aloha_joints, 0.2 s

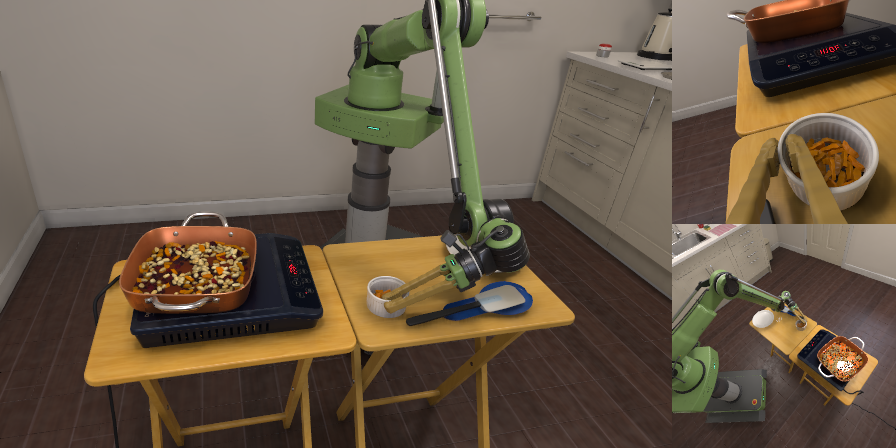R joints -46 73 144 -61 96 -86, 772 441 41, 55 -67 -50, -77 -63 0, 6. Torso joints 232. Camera 1526 728 667, -76 -43 -49, -52 85 5
[-0.805, 1.268, 2.507, -1.060, 1.670, -1.506, 0.06, 0.232]

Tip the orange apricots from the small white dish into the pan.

[-0.805, 1.268, 2.506, -1.060, 1.671, -1.509, 0.00, 0.232]
